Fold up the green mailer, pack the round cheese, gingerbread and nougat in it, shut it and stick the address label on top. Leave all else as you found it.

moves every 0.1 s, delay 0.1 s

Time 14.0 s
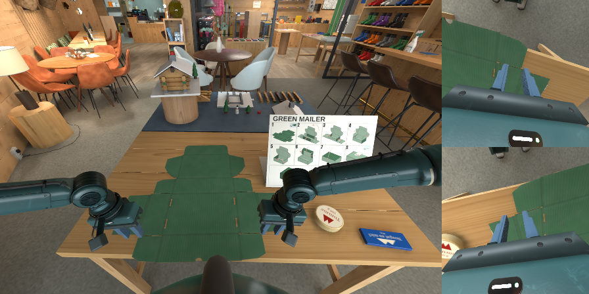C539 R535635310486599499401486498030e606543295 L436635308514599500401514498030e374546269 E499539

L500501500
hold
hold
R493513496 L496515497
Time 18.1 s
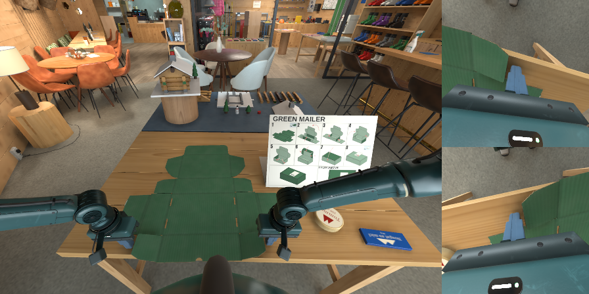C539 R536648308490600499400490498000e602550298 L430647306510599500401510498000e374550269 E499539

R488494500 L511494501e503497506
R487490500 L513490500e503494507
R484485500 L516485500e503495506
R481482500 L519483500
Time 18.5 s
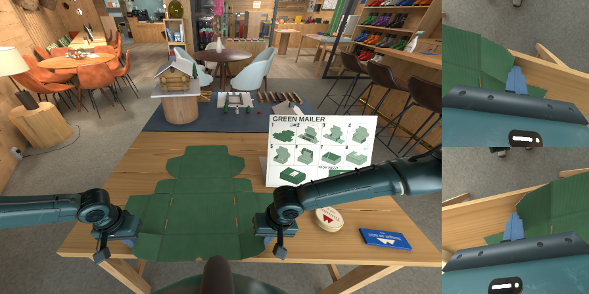C539 R533644308490599499401490498000e601548299 L433644306511599500401511498000e375548271 E499539

R477483500 L522483500
R475485500 L524486500
R474489500 L526489500
R474491500 L527490500
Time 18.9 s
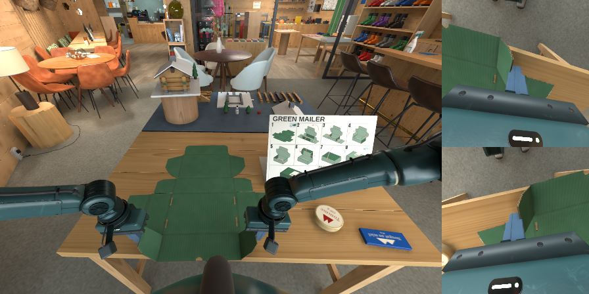C539 R524636308488599499401488498000e595546303 L442636306512599500401512498000e377547275 E499539

R470497499500501501500e475500513 L530496500500500499500
R466503500500500502500 L533503500500500498500
R466512500500500503500 L534513501500500497500
R469519500501500504500 L531520501500500496500
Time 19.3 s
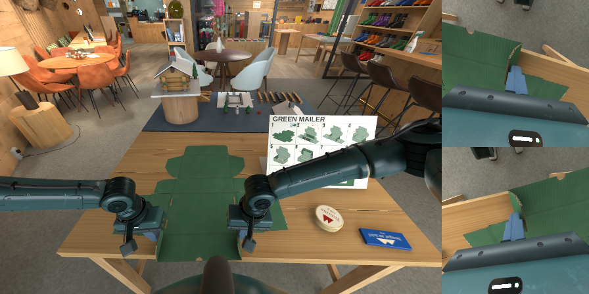C539 R510637308487599499401487498000e584549308 L456636306514599500401514498000e385550285 E499539

R478521500501500503500 L522520500e516512515
R486519500500500502500 L514518500
R494514500 L506514501
R498510500 L502510500
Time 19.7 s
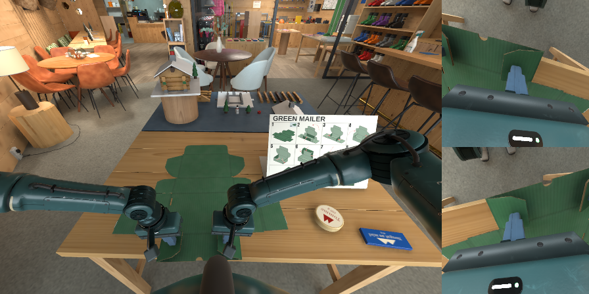C539 R502645308483599499401483499000e578556309 L464644306517599500401517498000e391555290 E499539

R500508500 L500508500
R502503500 L498503500
R510481500500500497500e506483501 L490481500500500502500
R520457502500500495530e515465500 L480457501500500505530
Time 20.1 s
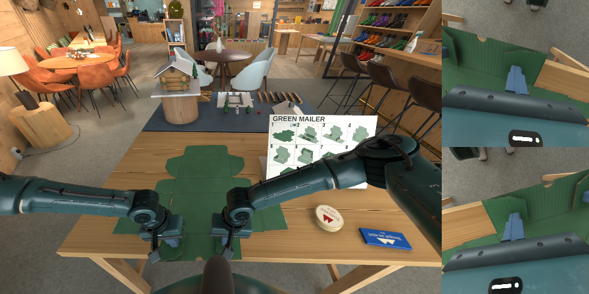C539 R502646308483599499401483499000e579554309 L464645306517599500401517498000e389554289 E499539

R525449510500500496500e524460496 L475448509500500504500
R528457520499500497500 L472457519499500503500
R526475537 L472476537
R525492552500500500500 L474493551500500500500
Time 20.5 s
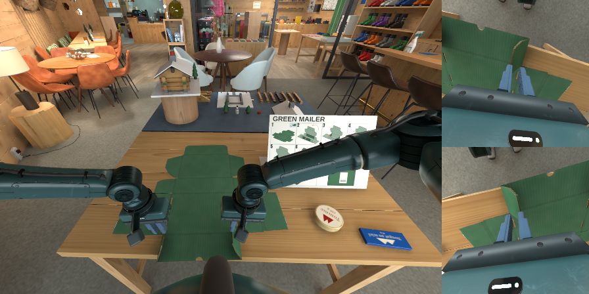C539 R513627315488599500401488498023e589541307 L452626313511599500401512498024e383544283 E499539

R524500558500500501500 L475500557500500498500e506500507
R523501558500500502500 L475502558e510501511
R522506558500500502500 L475506558501500499500e516505517
R521513557 L477513556
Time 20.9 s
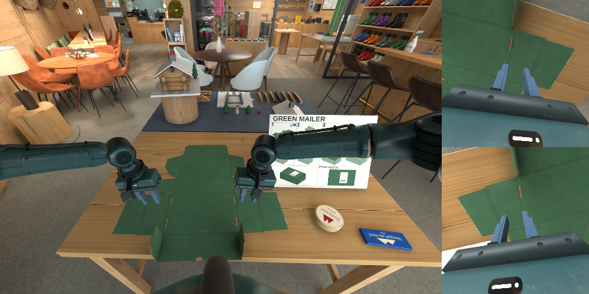C539 R524627340487599499401487499030e590544306 L441627338513599500401513498030e387544288 E499539

R516523550e482518506 L482523550
R511527541501500501500e478521507 L487528541
R507521526e483516505 L492522526501500500500
R503511513 L496511513
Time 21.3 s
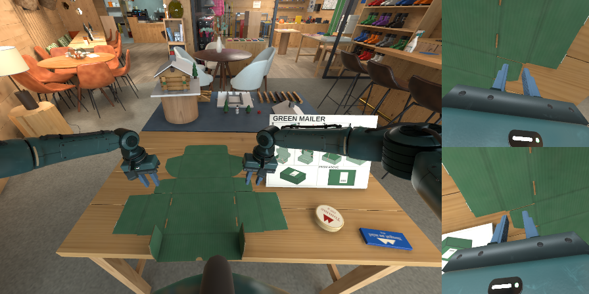C539 R531637359486599499401486499030e582553308 L434637357514599500401514498030e397552296 E499539

L499504504
R500501501 L500501501
hold
hold
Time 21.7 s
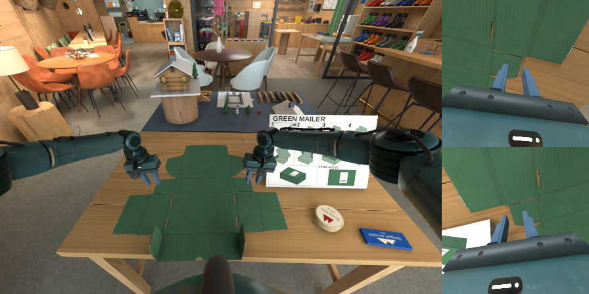C539 R531638362486599499401486499030e581553308 L433638360514599500401514498030e398553296 E499539

R500514501506500500500 L499514500
R500527502511501500500 L498526500
R500525501508501500500 L499525500
R500515501 L501515501
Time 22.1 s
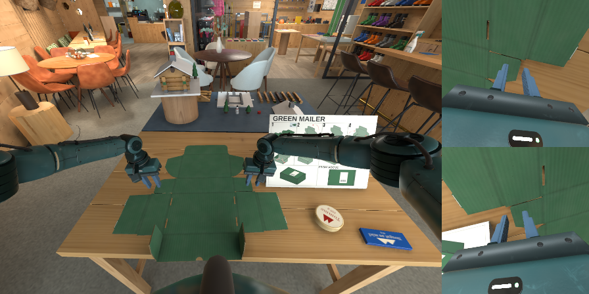C539 R531646362486599509401486498030e583557307 L433645360514599500401514498030e401558297 E499539

R500511500501500500500 L500512500
R499511500 L500511500
L500507500
hold
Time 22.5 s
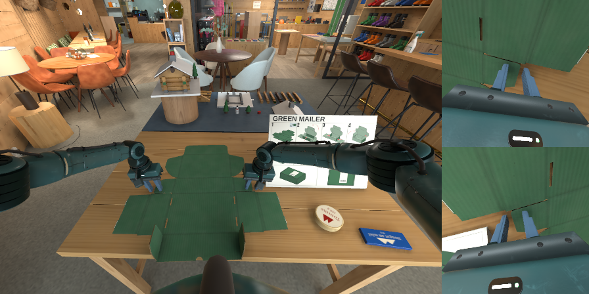C539 R531649363486598511401486498030e581559308 L433649361514599501401514498030e402560298 E499539

hold
R492506500 L508505500
R485505500 L514504500
R485504500 L515503500
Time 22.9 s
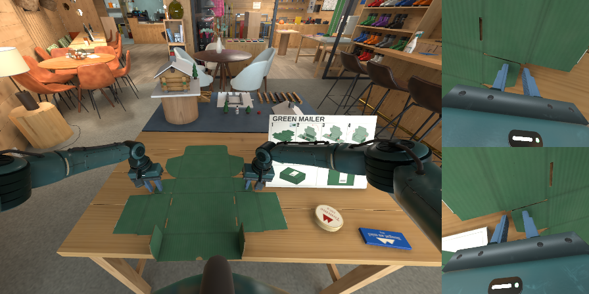C539 R531649363488599511401488499032e580559309 L434649360512599501401512498032e403559299 E499539

R490502500500499501500 L510501500
R492497499500499499500 L507496500501501501500
R491491499500500496500e490489505 L508490500502500505500e501486503
R489484499501500488500 L510483500504500513500e508478509
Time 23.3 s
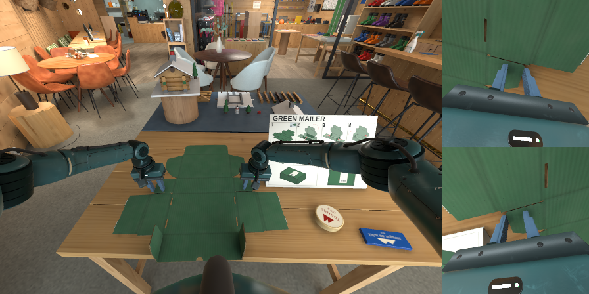C539 R529648362492599510400492498032e577556309 L435648359508600501400508498032e403556298 E499539

R486480499501499479500 L513480500505501521500e520477516
R483480499500500473500 L517482500505501526500e534479520
R483481499500500475500 L516483500504501525500
R493485499500500495500 L506486500503501505500
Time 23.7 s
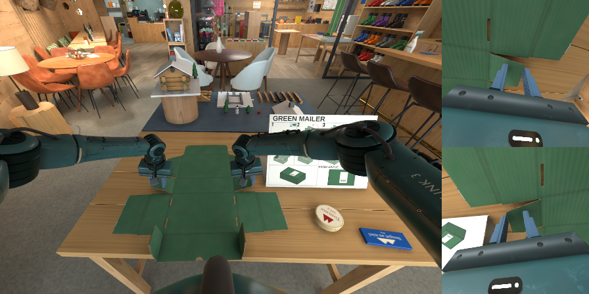C539 R525640362527596511404527498032e557551313 L439640360473596508404473498032e415548306 E499539

R509491499500500516469 L492491499501501484469
R528497500500500523500 L473496499500500477500
R538502501500500520500 L462502499501500480500
R530504501500500513500 L470505500501500487500
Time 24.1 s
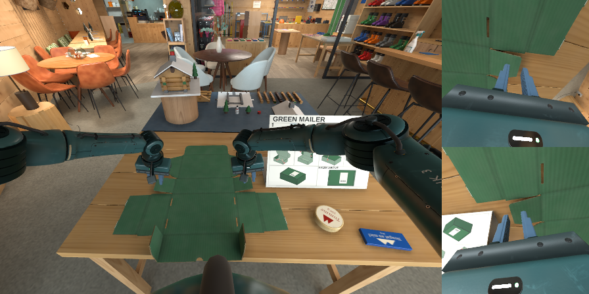C539 R532637362509599511400510498016e579549310 L432637360491599510400491498016e398548297 E499539

R515503500500500507500 L484503500500500494500
R506501500 L494501500500500498500
hold
L500500500
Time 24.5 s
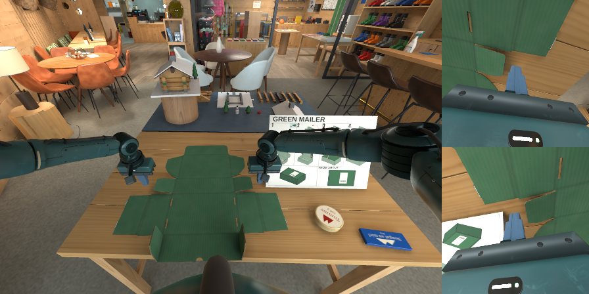C539 R539638362500599511400500498000e585550308 L425638360500599510400500498000e394549294 E499539

hold
R499503500500500501500 L501503500500500499500
R498518501501500504500e500510499 L503517501502500496500
R497531502502500507500e500518498 L504531502504500493500e502517500
R494527502502500507500e500517497 L506527502503500493500
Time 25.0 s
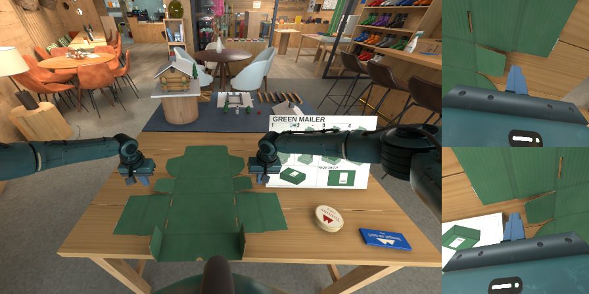C539 R538643363496599512400496498000e584553307 L426642360504599512400504498000e395553294 E499539

R492514501501500506500e499511498 L508514501501500495500
R490504500500500504500 L511504500500500496500
R489500499500500503500 L512499500
R488494500 L511495500500500499500
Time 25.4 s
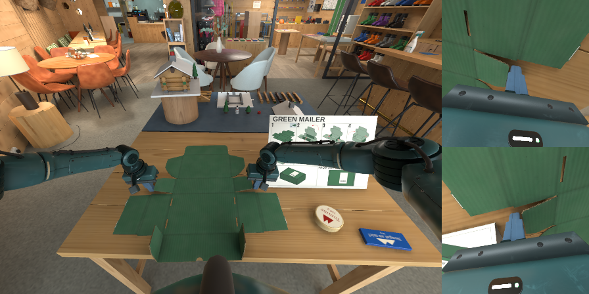C539 R534649363489598513401489498000e584557307 L430648360511598514401511498000e396555294 E499539

R487490499 L514490500
R483485499 L517486500
R480483499 L520483500
R477484499 L523484500
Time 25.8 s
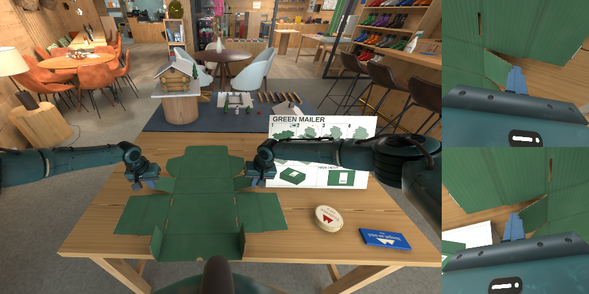C539 R531643363489598513401489498000e583553308 L433643361510598514401511497000e396552295 E499539

R474486499 L526486500
R472490499 L527490500
R474490499e483493506 L527490501
R470495499e478497506 L531496500500500499500
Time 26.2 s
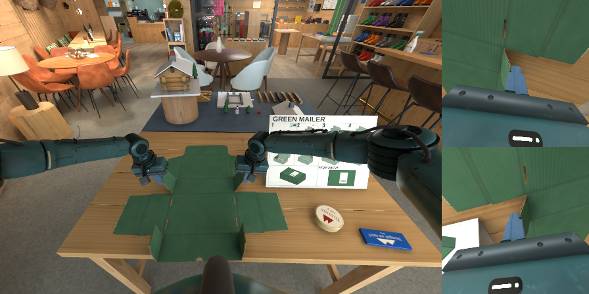C539 R521637363487598513401488498000e577551310 L443636360512598514401512498000e399550297 E499539

R466503500500500502500e475503505 L534503501500500498500
R466512500500500504500e475512504 L533512501500500496500
R470519500500500504500 L530519501500500496500
R477520500 L522521500
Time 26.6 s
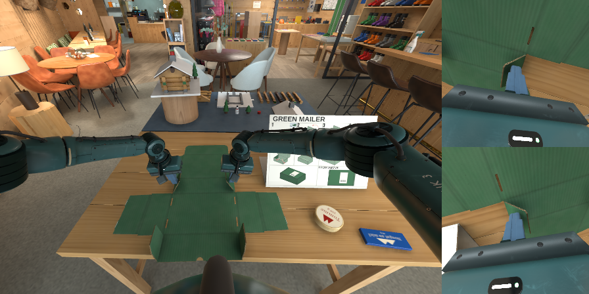C539 R507639362484598513401484498000e566555311 L458639361515598514401516498000e407553301 E499539

R486518500501500501500 L514518500501500499500e513509505
R493514500 L507514500
R498510500 L502510500
R500508500 L500508500
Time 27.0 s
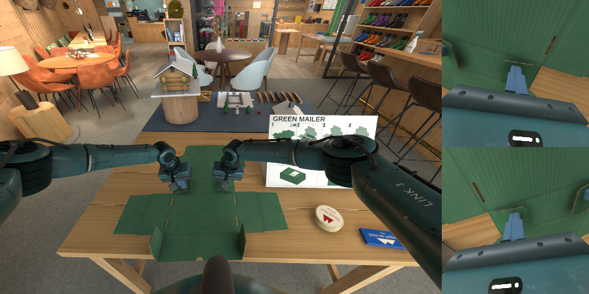C539 R501647362483598513402483498000e561560311 L463646361517598514402517498000e411557303 E499539

R502503500 L498503500
R511481500499500498500 L489481500499500502500
R521457499499499495540 L479456498499501505500
R520450496500494494540e522463503 L480447491500505506500e479464492
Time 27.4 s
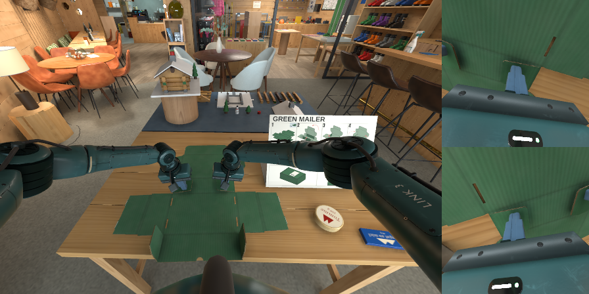C539 R504641362485598513401485498000e567554311 L460641360515598514401515498000e407551301 E499539

R514459492500488495540e516469501 L487456481499511506500e480468490
R506477491500480495540 L497474468498520505500e483479491
R501491491499472495540 L506487457497528505500e487486491
R497498490499469496540 L511493452497531506500e493489495
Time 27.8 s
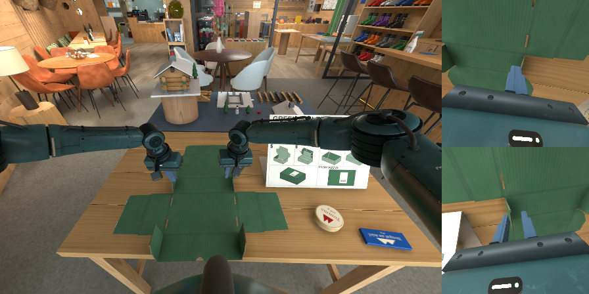C539 R509627359489599511404492475034e571545312 L457625350510599510402507521000e399541298 E499539

R496499489499468496540 L512495450496532506500e495490496
R495498488499469496540 L511495452496532506500
R494499488499469496533 L511496452497532505500
R495500488499468496500e494498501 L512499452499531503500
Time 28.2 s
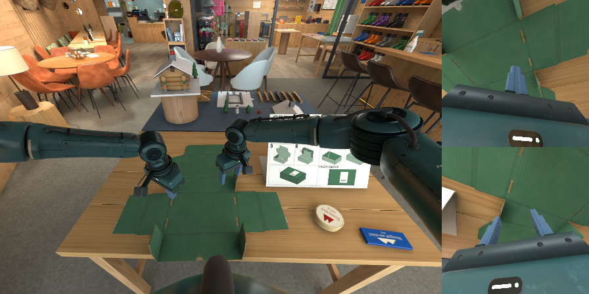C539 R507626354491600505426497433070e569545312 L462622329504600503423501564000e397537296 E499539

R496501488499468497500 L514502452501531501500
R496500488499469497500 L516506451503531497500
R496501489499469496500 L517510451505530493500
R496502491500467496500e492499501 L517513454506530491500e494510496
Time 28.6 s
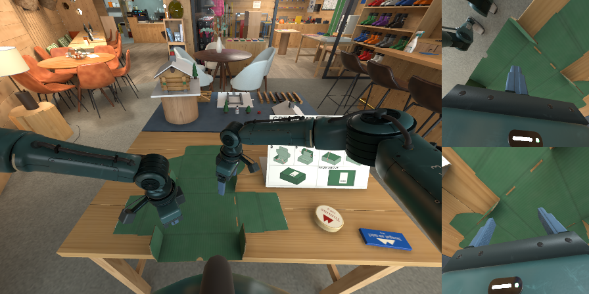C539 R505626349495600501466499406090e567546312 L468624308507600505461498592000e396539295 E499539

R497506492500469496500e492501501 L515517460506528492500
R498523494499480497500e491512500 L511527470507519495500
R498538495e490520499 L507536479507509497500
R498531497500499500500 L504528489505503499500
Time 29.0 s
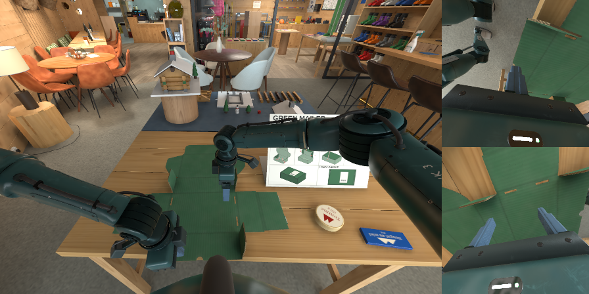C539 R504633346500600499502499400090e563550313 L474633292519598511494491599000e397548296 E499539

R499516499 L502515495503501500500
hold
L500501500
R500500500
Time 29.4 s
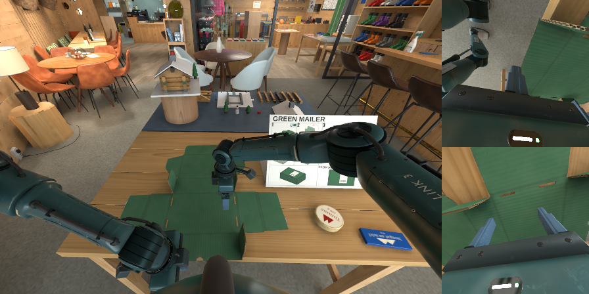C539 R503640345500600499502499400090e562552312 L475639290520597514495487599000e398553296 E499539

hold
R501502500 L500502500
R501511500 L502511502
R502520501501500500500 L504520504501500500500
R501519501 L503521504
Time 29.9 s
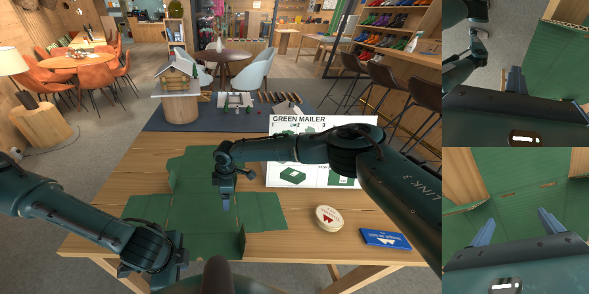C539 R504643345500600500502500400090e562555312 L476643290520597514495487599000e399556297 E499539

R501514501 L501519503
R500511499 L499515502
R500511500 L499511503e498510496
R499510500 L500506505e496507496
